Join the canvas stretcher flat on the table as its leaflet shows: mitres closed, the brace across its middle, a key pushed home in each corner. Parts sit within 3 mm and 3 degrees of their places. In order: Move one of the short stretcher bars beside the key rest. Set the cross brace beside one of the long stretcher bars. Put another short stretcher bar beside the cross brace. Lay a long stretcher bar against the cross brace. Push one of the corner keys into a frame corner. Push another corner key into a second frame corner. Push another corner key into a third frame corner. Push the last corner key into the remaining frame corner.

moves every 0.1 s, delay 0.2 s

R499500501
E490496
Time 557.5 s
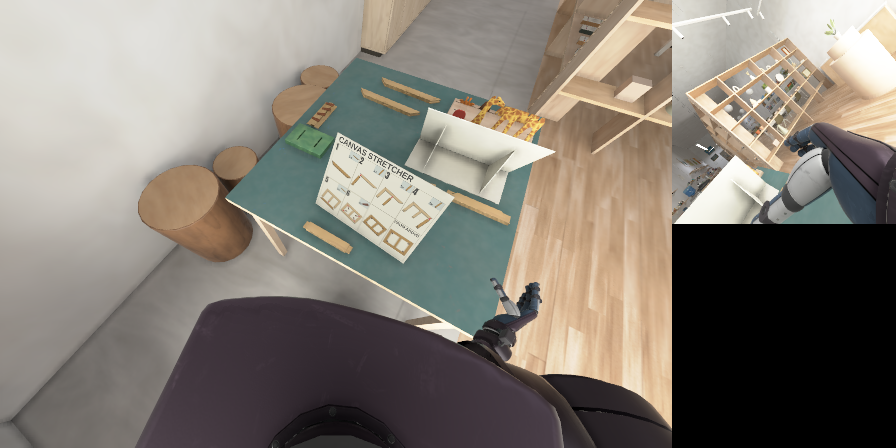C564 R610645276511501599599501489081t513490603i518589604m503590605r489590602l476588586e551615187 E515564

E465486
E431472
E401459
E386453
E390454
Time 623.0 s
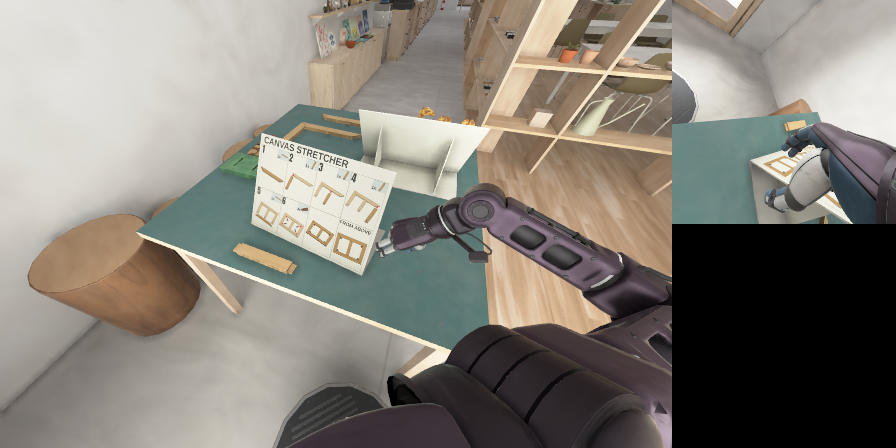C548 R534610323496596527401500488052t510514605i518578605m503579606r492534556l482532550e604576270 E476548

Re496513499
Re493522498
Re491526498
Rt503493500i502496501m502498500e490525500
R486503502500496500500i502494501m502495500e492512511
R470508506501490500500e493493528
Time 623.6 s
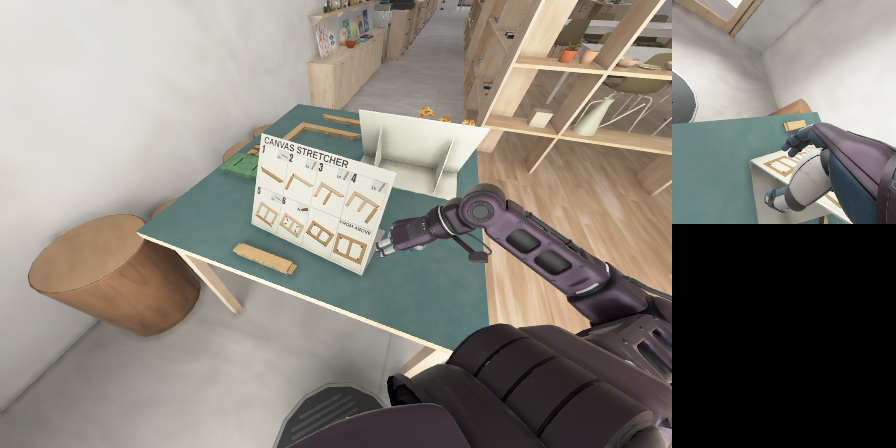C548 R534610323496596527401500488052t510514605i518578605m504579606r492534556l482532550e602583270 E476548

R459511509501486500500i500496500m500495500e493479540
R457513509501486500500t500502500i500501500m500499500r500500499e487486541
R457513509501486501500t500499500e477508537
R452514510502484501500t500505500i500499500m500497500e464528536
R446515511502482502500t500499500i500502500m500499500e456530538
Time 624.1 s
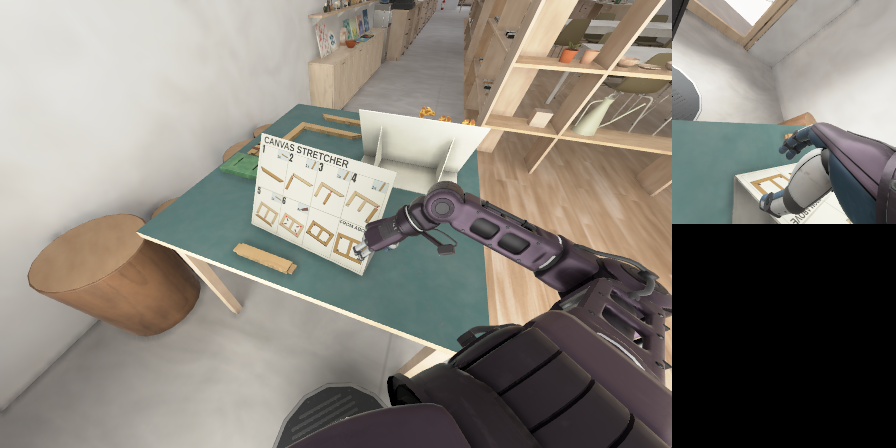C548 R519615326492596527404500471052t513508605i520573606m505573606r492534556l482532550e597581283 E476548

R444515511502481501500t500505500i500499500m500497500e454519539
R444515511502481501500t500497500i500499500m500500499e454510537
R445515511502481501500e453504535
R445515510502482502500m500501500e452499533
R445515511502482502500e449497530
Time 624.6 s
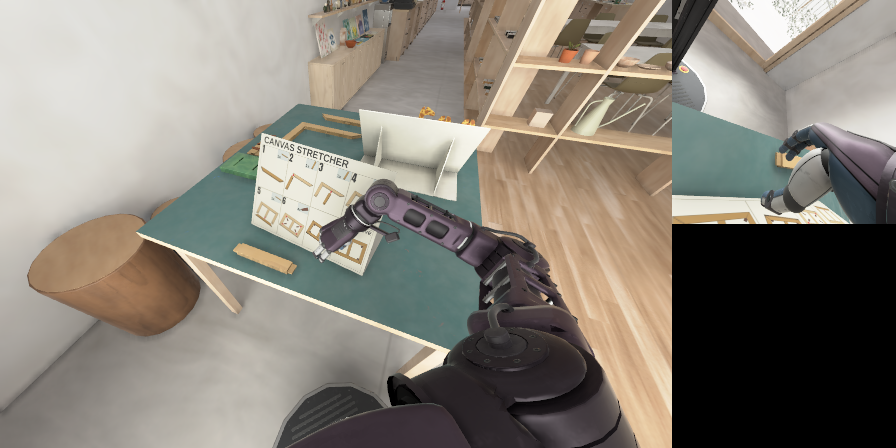C548 R493622331482595525418500443049t513510605i520573606m505571605r492534555l482532550e576591302 E476548

R445515511501482502500e445495527
R445515511501481502500e441495522
R446515510501482502500e439491519
R448514510502483502500e438487515
R452512510502484501500e438485510
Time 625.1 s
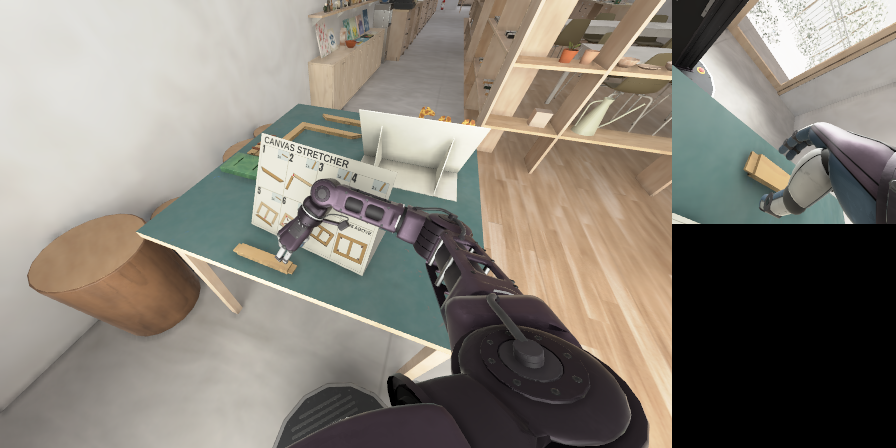C548 R465630337473594519441499420052t513507605i520572606m505572605r492534555l482532550e550590316 E476548

R457508509501486501500e440484504
R466504506501489501500e449485501
R480501503e471489499
R493500501501498501500
hold
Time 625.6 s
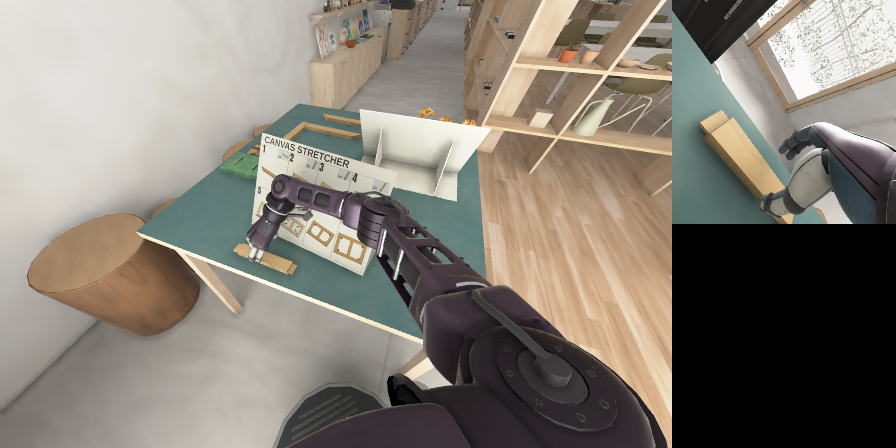C548 R445635341467594513462499408052t513507605i520572606m505572605r492534555l482532550e520583320 E476548

hold
R499500498
hold
R499501498
R500508499
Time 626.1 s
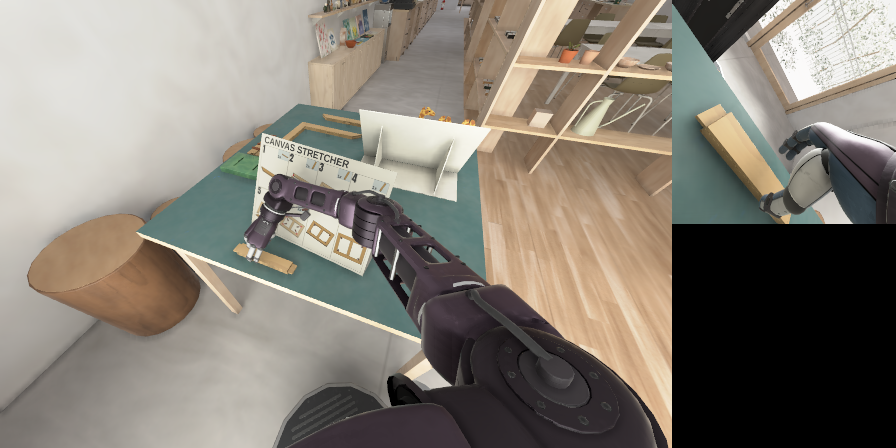C548 R444635341466593513462500407052t513507605i520572606m505572605r492534555l482532550e517582320 E476548

R500515499500500499500
R499517499
R499514499
R500512499
R500510499
